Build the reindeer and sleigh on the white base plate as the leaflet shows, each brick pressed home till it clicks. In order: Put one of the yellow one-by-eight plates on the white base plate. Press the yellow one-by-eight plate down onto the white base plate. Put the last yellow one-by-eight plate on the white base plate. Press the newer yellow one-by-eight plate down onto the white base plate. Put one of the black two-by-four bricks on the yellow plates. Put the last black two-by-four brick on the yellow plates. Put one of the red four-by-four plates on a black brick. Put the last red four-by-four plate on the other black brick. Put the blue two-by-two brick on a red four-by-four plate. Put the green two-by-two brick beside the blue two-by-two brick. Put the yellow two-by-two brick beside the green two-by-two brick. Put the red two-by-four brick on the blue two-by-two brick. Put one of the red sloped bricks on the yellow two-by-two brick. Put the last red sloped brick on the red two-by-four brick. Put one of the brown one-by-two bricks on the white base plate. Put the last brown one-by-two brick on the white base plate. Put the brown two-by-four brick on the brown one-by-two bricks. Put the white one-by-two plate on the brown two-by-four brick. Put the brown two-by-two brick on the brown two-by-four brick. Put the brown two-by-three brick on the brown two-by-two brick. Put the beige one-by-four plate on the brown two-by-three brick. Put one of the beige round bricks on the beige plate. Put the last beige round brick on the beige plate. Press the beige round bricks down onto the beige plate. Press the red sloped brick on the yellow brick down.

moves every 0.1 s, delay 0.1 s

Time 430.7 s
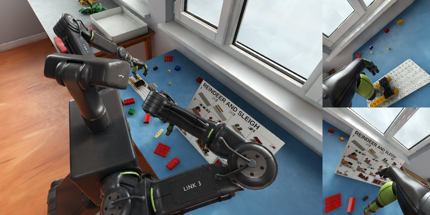C549 R517656355500600500595500530096t515488623i521606624m504606625r487607622l472604602e547601292 L465699488501600498415500447044t515482624i524424625m506424625r490460566l478461560e402597443

B510525441
B510525441
B509522448
B507516461
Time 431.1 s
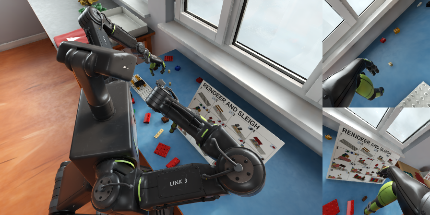C549 R522656355500600499599500514096t515488623i521606624m504606625r487607622l472604602e540601288 L493700496500600498408499462044t515482624i524424625m506424625r490460566l478461560e422597460

B503508479
hold
hold
hold
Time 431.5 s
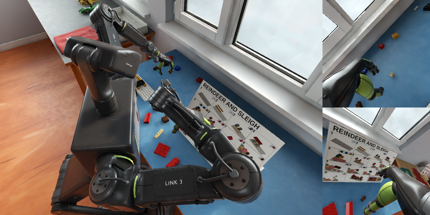C549 R523656354499600500600501508096t515488623i521606624m504606625r487607622l472604602e537601285 L503700495500600498406499467044t515482624i524424625m506424625r490460566l478461560e433596466

hold
hold
hold
hold
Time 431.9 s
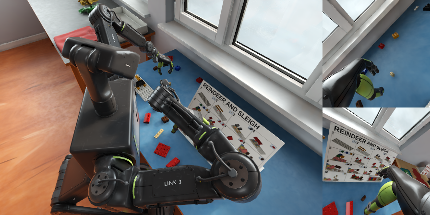C549 R523656354500600500600501508096t515488623i521606624m504606625r487607622l472604602e537601285 L502700496500600498406499467044t515482624i524424625m506424625r490460566l478461560e432597466

hold
hold
hold
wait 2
Le494506501
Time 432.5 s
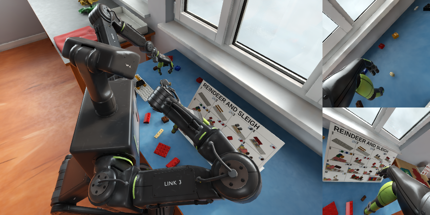C549 R523656354500600500600500508096t515488623i521606624m504606625r487607622l472604602e537601285 L502700496500600498406499467044t515482624i524424625m506424625r490460566l478461560e432597466

hold
L502497497e495506501
L507493494500502500500
L515491489500504500500
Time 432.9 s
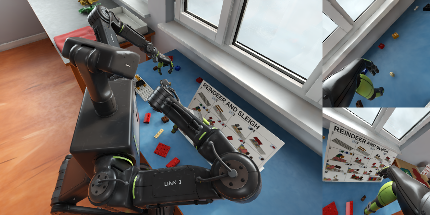C549 R523656354500600500600500508096t515488623i521606624m504606625r487607622l472604602e537601285 L503699495500600498406499467044t515482624i524424625m506424625r490460566l478461560e430599467

L524494483500508500500
L531498478500511500500
L537499474501514500500
L539500471501516500500
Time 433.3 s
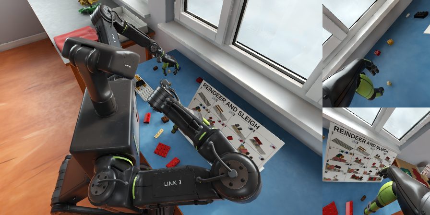C549 R523656354500600500600500508096t515488623i521606624m504606625r487607622l472604602e537601285 L512697489500600498403499478044t515482624i524424625m506424625r490460566l478461560e435599468

L539501471500518500500
L539500472500518500500e518525514
L538500473500517499500
L536501473500517499500
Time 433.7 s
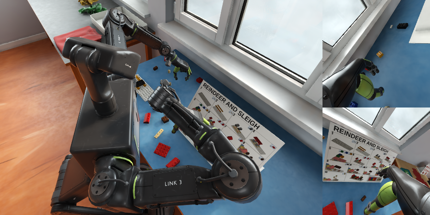C549 R523656354500600500600500508096t515488623i521606624m504606625r487607622l472604602e537601285 L529698477499600499400499503044t515482624i524424625m506424625r490460566l478461560e444606474

L537500473500518499500
L536500474501518499500
L535500474501517499500
L533499475500517500500
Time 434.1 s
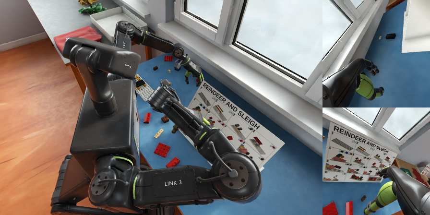C549 R523656354500600500600500508096t515488623i521606624m504606625r487607622l472604602e537601285 L545699466499600499405499530044t515482624i524424625m506424625r490460566l478461560e453625479

L532500474500517500500
L531501472500517499500
L530501468501517499500
L528500466501517500500
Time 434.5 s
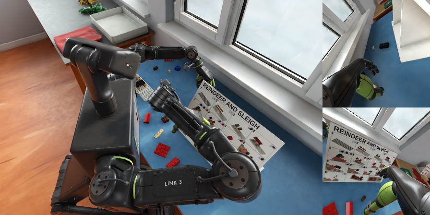C549 R523656354500600500600501508096t515488623i521606624m504606625r487607622l472604602e537601285 L560699455499600499415500553044t515483624i524424625m506424625r490460566l478461560e467655476

L526500465500518500500
L525501464500518499500
L525502462500517499500
L525501461500517500500
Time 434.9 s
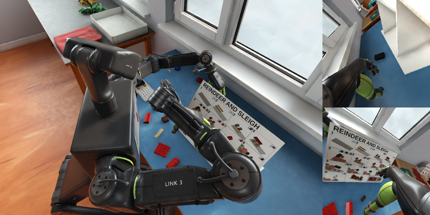C549 R523656354499600500600501508096t515488623i521606624m504606625r487607622l472604602e537601285 L572700440499600500433500574044t515483624i524424625m506424625r490460566l478461560e486665468

L525500460500516500500
L524501462501515499500
L522502466501513499500
L519502470500511499500
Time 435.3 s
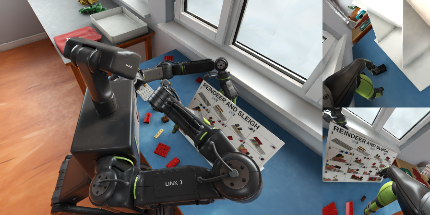C549 R523656354499600500600501508096t515488623i521606624m504606625r487607622l472604602e537601286 L584701423499600500453500588044t515483624i524424625m506424625r490460566l478461560e503667456

L516503475500509499500
L512504481500507499500
L507507487
L503508493
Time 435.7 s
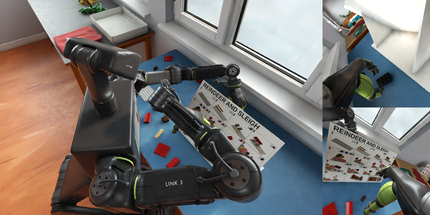C549 R523656354499600500600501508096t515488623i521606624m504606625r487607622l472604602e537601286 L591703412500600500467500594044t515483624i524424625m506424625r490460566l478461560e513666446

hold
L499500499500500500500
hold
hold
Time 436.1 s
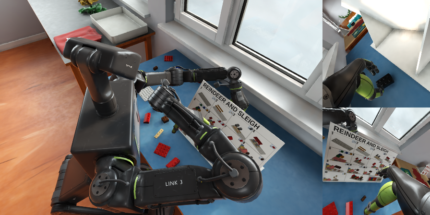C549 R523656354499600500600501508096t515488623i521606624m504606625r487607622l472604602e537601286 L592706411500600500467500594044t515483624i524424625m506424625r490460566l478461560e514667444

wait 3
L499498499
hold
hold
L498505499
L498511499
L498515499
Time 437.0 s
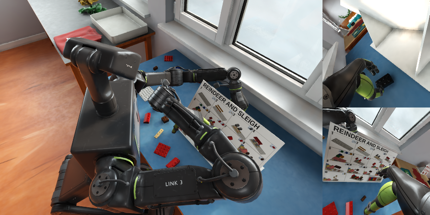C549 R523656354499600500600501508096t515488623i521606624m504606625r487607622l472604602e537601286 L592707410500600500467500594044t515483624i524424625m506424625r490460566l478461560e514667444

L499515499
L499512499
L499509499t500495500i500505500m500505500
L499504499
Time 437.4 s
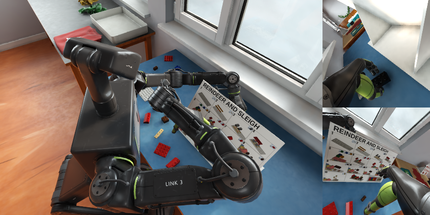C549 R523656354499600500600501508096t515488623i521606624m504606625r487607622l472604602e537601286 L592714410500600500467500594044t515482624i524424625m506424625r490460566l478461560e513670443

L499501499t500495500i500505500m500505500
L500500499t500496500i500505500m500505500
Lt500496500i500505500m500505500
L499499499t500496500i500505500m500505500
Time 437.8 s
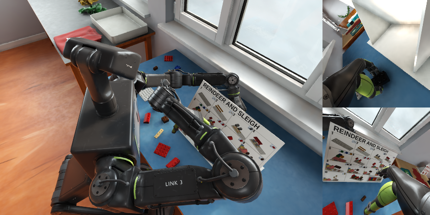C549 R523656354499600500600501508096t515488623i521606624m504606625r487607622l472604602e537601286 L592715410500600500467500594030t515476624i524431625m506431625r490460566l478461560e513671443

L499499499t500499500i500501500m500501500
L499496499t501490498i499504499m500504498r500500498l501500498
L499491499t501480494i499508497m500508496r500500497l501500497
L499485500t502474491i499512496m499512495r500500497
L499483500t502476492r500500497l501500497
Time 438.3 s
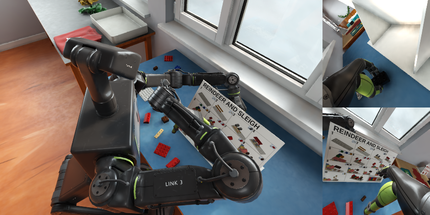C549 R523656354499600500600501508096t515488623i521606624m504606625r487607622l472604602e537601286 L592714410500600500467500594027t515475624i523433625m506433625r490460564l479461558e513670443

L499483499t502476493i498513497m499513496r500500497
L499485499r500500497l501500498
L499490499t502476492r500500497l500500498
L499495499
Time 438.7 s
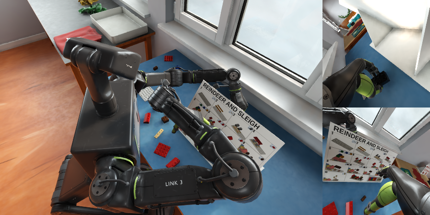C549 R523656354499600500600501508096t515488623i521606624m504606625r487607622l472604602e537601286 L592707410500600500467500594026t515474624i523433625m506433625r490460561l479461555e514668444

Lt502475492m500512495r500499497l500499498
hold
L498498500
L494494502r499499499l500499499
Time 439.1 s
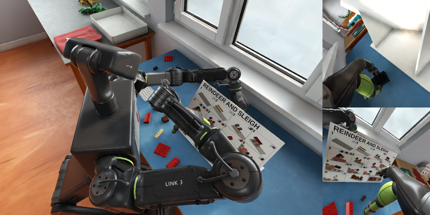C549 R523656354499600500600501508096t515488623i521606624m504606625r487607622l472604602e537601286 L592706410500600500467500594026t515474624i523433625m506433625r490459558l479460553e514668444

L487491506
L478491512500499500500e481500521
L470494518r500499499l500499499
L463497523500498500500
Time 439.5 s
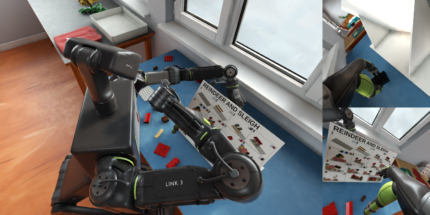C549 R523656354499600500600501508096t515488623i521606624m504606625r487607622l472604602e537601286 L586704414500600500467500594026t515474624i523433625m506433625r490459557l478459552e509668450

L459498525
L457498526500498501500
L456498526499498501500
L455498526499498501500
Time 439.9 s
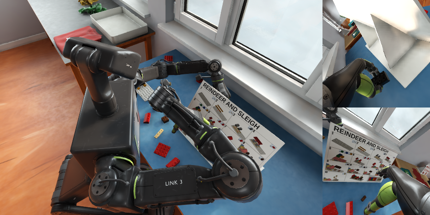C549 R523656354499600500600501508096t515488623i521606624m504606625r487607622l472604602e537601286 L569703425500600500464500593026t515474624i523433625m506433625r490458556l478458551e492668463

L455499527500498501500
L456499527500498501500
L456499527500498501500
L458498525500498500500e455450519
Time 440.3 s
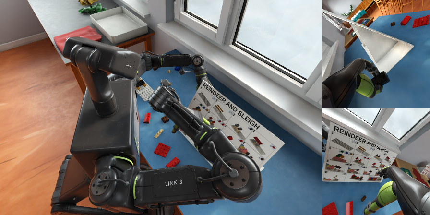C549 R523656354499600500600501508096t515488623i521606624m504606625r487607622l472604602e537601285 L550703437500600500461500592026t515474624i523433625m506433625r490458556l478458551e471661474

L459498524e463430515
L461498522499499501500e475415507
L462499522499498501500e487417497
L461498525500497501500e487435491
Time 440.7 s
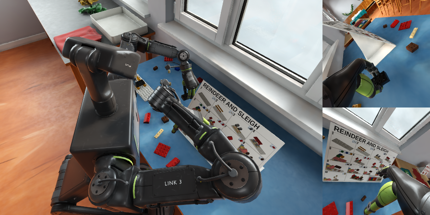C549 R523656354499600500600501508096t515488623i521606624m504606625r487607622l472604602e537601285 L532703448500600499459501591026t515474624i523433625m506433625r490458556l478458551e455632480

L458499527500497501500e481457490
L456497528500497500500e473475491
L455498528500497500500e470488492
L455499527500498501500e468495492
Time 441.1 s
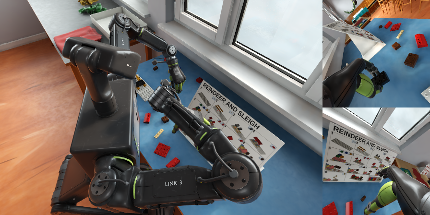C549 R523656354499600500600501508096t515488623i521606624m504606625r487607622l472604602e537601285 L514702459500600499454501589026t515474624i523433625m506433625r490458556l478458551e446610476

L455499527500498501500e467500492
L456499527500498501500e466504491
L456499527500497501500e468507491
L456500527e471509491
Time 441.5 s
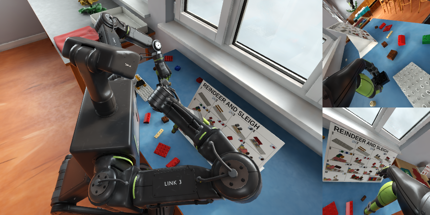C549 R523656354499600500600501508096t515488623i521606624m504606625r487607622l472604602e537601285 L495702472500600499451501587026t515474624i523433625m506433625r490458556l478458551e431609472

L456500527500498501500e476507491
L456500527500498501500e477509491
L457499527500498501500e481508492
L460499525500498501500e484512494
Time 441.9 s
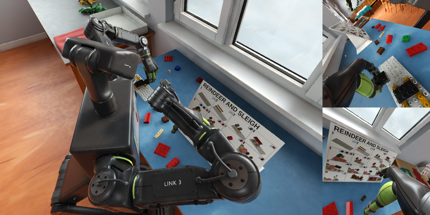C549 R523656354499600500600501508096t515488623i521606624m504606625r487607622l472604602e537601285 L475702484500600499448501585026t515474624i523433625m506433625r490458556l478458551e419613467

L462499523500498501500e487511495
L466501521e493509498
L471503518500499501500e495512500
L478507514500499501500e495516500
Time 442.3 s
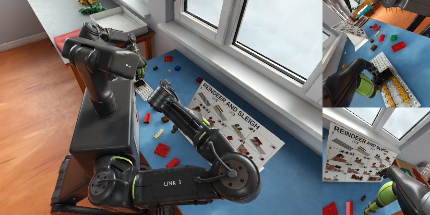C549 R523656354500600500600500508096t515488623i521606624m504606625r487607622l472604602e537601285 L458702494500600498446501584026t515474624i523433625m506433625r490458556l478458551e413617465

L484511510
L491512506
L497510502
L501507500
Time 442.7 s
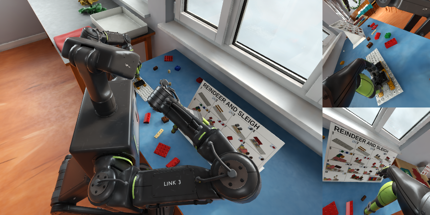C549 R523656354500600500600500508096t515488623i521606624m504606625r487607622l472604602e537601285 L451707499499600498445501584026t515474624i523433625m506433625r490458556l478458551e412623465

L501503499
hold
hold
L500498499500499500500
